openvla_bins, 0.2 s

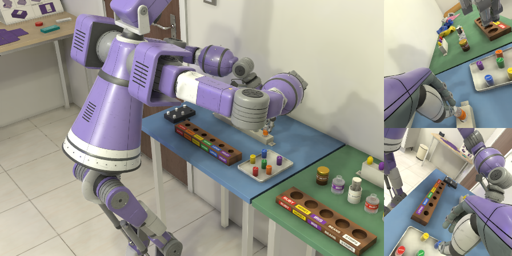R 253 -6 1709, 3 86 51, -55 -41 73, 26, tips 15 26 124, 23 67 125, 6 67 125, -10 40 66. L 286 -30 1907, 6 86 50, -85 -22 48, 0, tips 14 -41 124, 24 -53 125, 6 -52 124, -10 -41 59. Base. Camera 1868, -3 -86 -51

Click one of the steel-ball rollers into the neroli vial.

128 129 128 128 128 128 68 128 128 128 128 128 128 128 128 128 128 128 128 131 114 118 126 129 127 1 128 128 128 128 128 128 128 128 128 128 128 128 128 128 128
